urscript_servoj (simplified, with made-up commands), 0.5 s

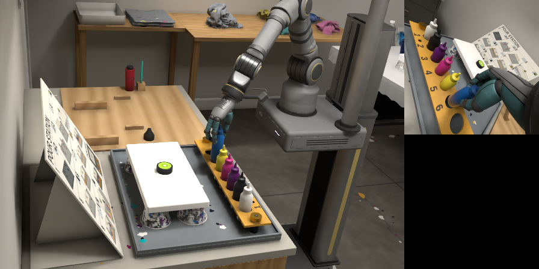R joints -26 22 15 101 -26 21 29, 465 323 121, 1 3 -100, 86 51 2, 24, tips 12 19 105, 19 57 106, 3 56 105. Torso joints 554. Base. Camera 884 1469 741, -27 -85 -45, -96 26 10
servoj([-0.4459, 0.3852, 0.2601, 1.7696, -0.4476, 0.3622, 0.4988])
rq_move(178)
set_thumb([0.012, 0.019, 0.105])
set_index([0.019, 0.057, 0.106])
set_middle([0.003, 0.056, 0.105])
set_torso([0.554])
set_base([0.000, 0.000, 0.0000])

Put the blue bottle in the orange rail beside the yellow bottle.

servoj([-0.5085, 0.4385, 0.1861, 1.7997, -0.5085, 0.2755, 0.5727])
rq_move(223)
set_thumb([0.014, 0.041, 0.098])
set_index([0.017, 0.041, 0.101])
set_middle([0.004, 0.050, 0.103])
